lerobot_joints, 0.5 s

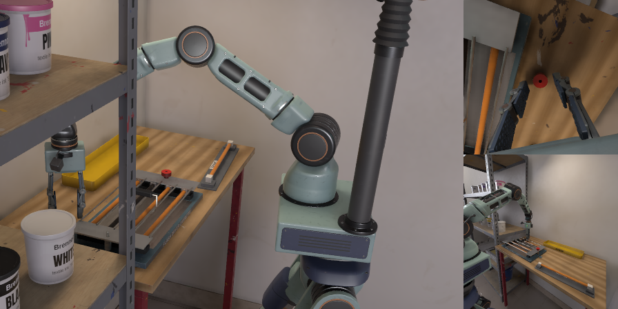R joints 11 54 25 73 -23 58 -95, 642 39 29, 0 0 -100, 92 39 0, 50. Torso joints 387. Base. Camera 124 1335 795, 7 -92 -39, -99 -11 7
{"j1.pos": 10.5, "j2.pos": 54.4, "j3.pos": 24.6, "j4.pos": 72.6, "j5.pos": -23.4, "j6.pos": 57.8, "j7.pos": -95.5, "grip.pos": 36, "t1.pos": 386.5, "forward.pos": 0.0, "left.pos": 0.0, "turn_left.pos": 0.0}

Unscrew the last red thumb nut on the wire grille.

{"j1.pos": 9.5, "j2.pos": 47.0, "j3.pos": 21.3, "j4.pos": 72.8, "j5.pos": -17.5, "j6.pos": 63.3, "j7.pos": -77.4, "grip.pos": 36, "t1.pos": 386.5, "forward.pos": 0.0, "left.pos": 0.0, "turn_left.pos": 0.0}
